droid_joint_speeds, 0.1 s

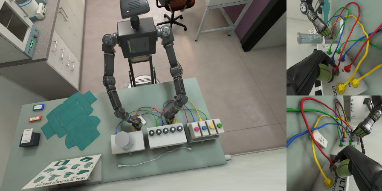R joints 47 15 -34 53 74 -50 -109, 674 -106 53, 67 6 -74, -9 100 0, 0, tips 16 37 124, 17 58 126, 6 45 62, -10 43 56, -22 42 51. L joints 44 12 -14 64 53 -64 -99, 676 153 109, 66 4 -75, -4 100 2, 0, tips 17 -37 124, 17 -59 126, 6 -45 63, -10 -43 56, -22 -42 51. Torso joints 461. Base. Camera 904 -14 1175, -42 -1 -91, 13 99 -7

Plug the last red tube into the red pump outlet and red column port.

[0.13, -0.10, 0.03, -0.31, 0.08, 0.00, -0.20, 0.99, 0.000, 0.000, 0.000, 0.000, 0.000, 0.000, 0.000, 0.000, 0.000, 0.000, 0.000, 0.000, 0.000, 0.000, 0.000, 0.11, -0.03, 0.00, -0.21, 0.03, 0.04, -0.10, 0.99, 0.000, 0.000, 0.000, 0.000, 0.000, 0.000, 0.000, 0.000, 0.000, 0.000, 0.000, 0.000, 0.000, 0.000, 0.000, 0.000, 0.000, 0.000, 0.00]
